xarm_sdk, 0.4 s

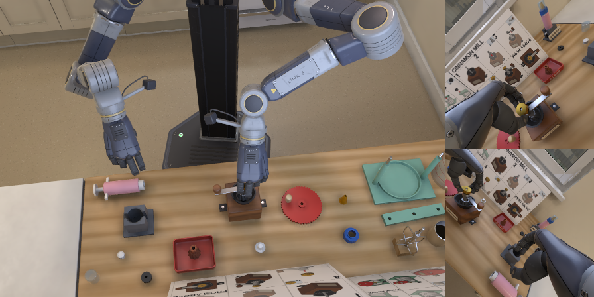R 485 -140 995, 0 0 -100, 91 41 0, 33, tips 15 23 124, 24 70 125, 7 70 125, -10 40 66, -21 39 60. L 502 141 944, -1 0 -100, -100 -5 1, 20, tips 15 -30 124, 24 -66 125, 6 -64 125, -10 -41 57, -22 -40 52. Base. Camera 995 147 1929, -51 -6 -85, -9 100 -2
right.set_servo_cartesian([484.9, -140.3, 995.3, -179.9, -0.1, 114.0])
right.set_gripper_position(289)
right.move_thumb(15.0, 22.8, 124.5)
right.move_index(23.7, 70.4, 125.3)
right.move_middle(6.7, 70.4, 125.2)
right.move_ring(-9.7, 40.3, 65.5)
right.move_little(-21.3, 38.7, 59.5)
left.set_servo_cartesian([502.3, 141.1, 944.3, 179.4, 0.2, -87.1])
left.set_gripper_position(178)
left.move_thumb(14.8, -29.7, 123.9)
left.move_index(23.7, -65.8, 124.8)
left.move_middle(5.6, -63.6, 124.6)
left.move_ring(-9.9, -41.0, 57.3)
left.move_little(-21.6, -40.3, 52.2)
base.move(0.0, 0.0, 0.0)

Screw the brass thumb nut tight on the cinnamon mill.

right.set_servo_cartesian([484.9, -140.0, 995.6, -179.9, -0.1, 113.9])
right.set_gripper_position(288)
right.move_thumb(15.1, 22.7, 124.1)
right.move_index(24.2, 71.3, 125.5)
right.move_ring(-9.7, 40.4, 65.7)
right.move_little(-21.1, 38.7, 59.5)
left.set_servo_cartesian([502.3, 140.1, 944.8, 179.7, 0.0, -119.6])
left.set_gripper_position(47)
left.move_thumb(15.6, -41.8, 120.7)
left.move_index(22.8, -58.9, 123.9)
left.move_middle(6.6, -59.6, 122.6)
left.move_ring(-9.9, -41.6, 56.4)
left.move_little(-21.8, -41.7, 50.7)
base.move(-0.1, -0.1, 0.0)
